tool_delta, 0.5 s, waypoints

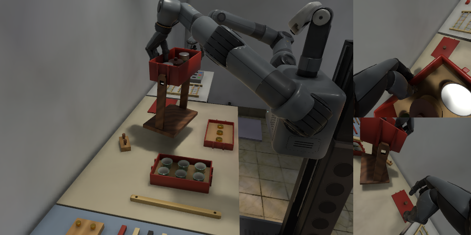R 107 332 1323, 1 100 0, -96 1 -29, 28, tips 17 16 123, 26 77 125, 6 44 75, -13 41 67. L -47 297 1052, 30 94 -17, 81 -35 -47, 2, tips 17 -38 123, 24 -56 125, 6 -56 125, -14 -43 56. Base. Camera 636, 2 46 89, 100 -4 0

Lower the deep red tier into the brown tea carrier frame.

R501499499500500500501t500500500i500500500m500500500r500500499 L503491534493500501498t501480492i498518492m500516490r500500500 B500500500
